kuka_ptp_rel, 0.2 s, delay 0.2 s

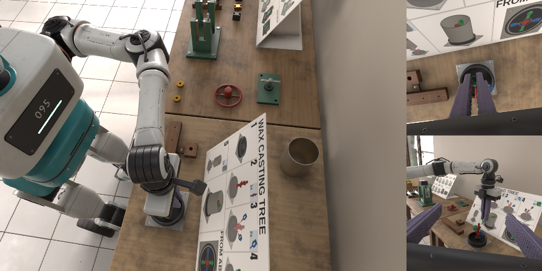R joints -10 30 80 137 -44 94 -17, 246 -292 295, 59 80 -7, 80 -59 -7, 128. L joints 102 -5 -89 63 -82 95 78, 489 -76 130, 5 2 -100, 16 -99 -1, 10. Torso joints 248. Base. Camera 629 -199 794, -17 43 -88, 95 30 -4

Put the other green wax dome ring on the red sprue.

L: PTP_REL {A1 -0.11, A2 0.14, A3 -0.07, A4 0.24, A5 -0.06, A6 -0.12, A7 0.09}
L: GRIP(0.0)
